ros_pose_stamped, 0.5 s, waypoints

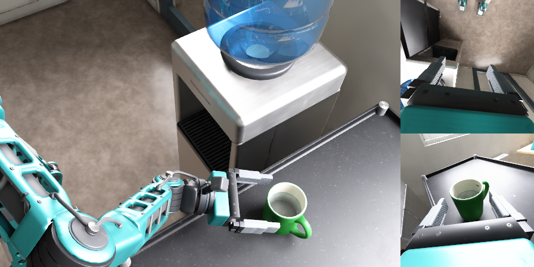R 462 -516 934, 83 -48 -26, -50 -87 0, 94. L 347 -11 1217, 0 0 -100, 0 100 0, 94. Camera 152 -746 1705, 30 48 -82, 85 -53 0
right_pose: {position: {x: 0.4619, y: -0.5156, z: 0.9341}, orientation: {x: 0.768, y: -0.205, z: 0.586, w: 0.159}}
right_gripper: {position: 0.0940}
left_pose: {position: {x: 0.3471, y: -0.0109, z: 1.2174}, orientation: {x: 0.001, y: -1.000, z: 0.000, w: 0.000}}
left_gripper: {position: 0.0940}

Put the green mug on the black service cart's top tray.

right_pose: {position: {x: 0.4032, y: -0.4820, z: 0.9826}, orientation: {x: 0.766, y: -0.206, z: 0.589, w: 0.158}}
left_pose: {position: {x: 0.3468, y: -0.0108, z: 1.2176}, orientation: {x: 0.001, y: -1.000, z: 0.000, w: 0.000}}
